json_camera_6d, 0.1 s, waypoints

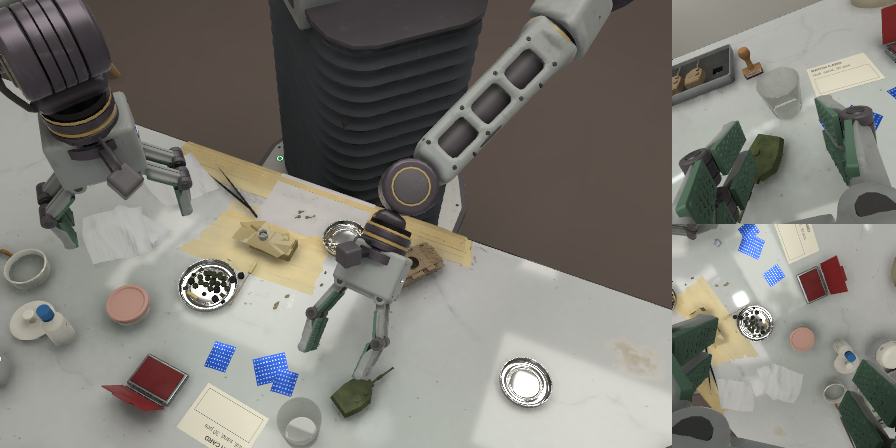R -231 -10 687, 0 59 81, -93 29 -21, 112. L 2 166 800, -39 92 0, -88 -38 29, 66. Camera 815, 0 -59 -81
{"right": {"position": [-0.231, -0.010, 0.687], "rotation": [0.359, 0.756, -0.548, -0.933, 0.292, -0.210], "gripper": 0.112}, "left": {"position": [0.002, 0.166, 0.800], "rotation": [-0.271, -0.112, -0.956, -0.879, -0.376, 0.293], "gripper": 0.066}}

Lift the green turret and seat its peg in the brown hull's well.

{"right": {"position": [-0.232, -0.010, 0.687], "rotation": [0.359, 0.755, -0.549, -0.933, 0.291, -0.211], "gripper": 0.112}, "left": {"position": [0.017, 0.164, 0.799], "rotation": [-0.304, -0.104, -0.947, -0.850, -0.419, 0.319], "gripper": 0.066}}
